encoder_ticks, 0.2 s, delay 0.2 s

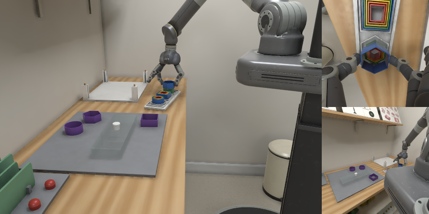R joints 45 56 22 84 -38 49 -35, 617 -312 84, 5 1 -100, 99 15 5, 58, tips 0 -42 176, 30 109 169, 0 39 178, -30 116 164. Torso joints 842. Camera -11 1010 472, 43 -83 -35, -89 -46 -1
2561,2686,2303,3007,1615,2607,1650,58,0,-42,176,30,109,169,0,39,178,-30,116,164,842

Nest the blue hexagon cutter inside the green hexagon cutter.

2554,2712,2295,2999,1614,2585,1661,43,0,-39,176,30,109,168,0,34,177,-30,117,164,842
